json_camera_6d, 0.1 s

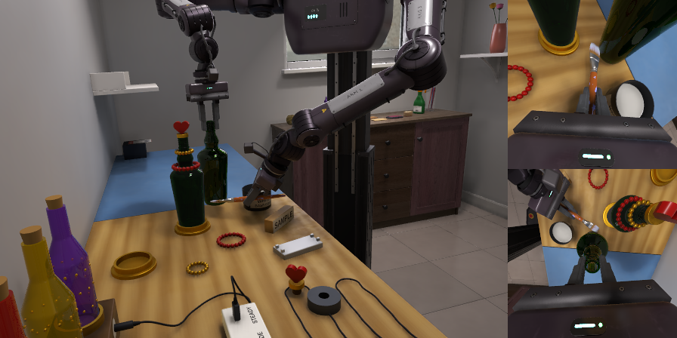R -125 -124 1066, 6 96 28, -90 17 -40, 26. L -15 87 1066, -51 70 49, 19 -47 86, 10. Base. Camera 429, -6 -96 -27
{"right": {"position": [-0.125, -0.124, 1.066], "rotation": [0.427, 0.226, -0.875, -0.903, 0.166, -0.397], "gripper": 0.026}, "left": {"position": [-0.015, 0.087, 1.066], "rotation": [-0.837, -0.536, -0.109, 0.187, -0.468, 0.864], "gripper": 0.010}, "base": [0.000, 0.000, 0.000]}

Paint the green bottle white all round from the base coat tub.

{"right": {"position": [-0.125, -0.125, 1.066], "rotation": [0.563, 0.189, -0.805, -0.825, 0.199, -0.529], "gripper": 0.000}, "left": {"position": [-0.016, 0.089, 1.067], "rotation": [-0.838, -0.536, -0.106, 0.191, -0.468, 0.863], "gripper": 0.000}, "base": [0.000, 0.000, 0.000]}
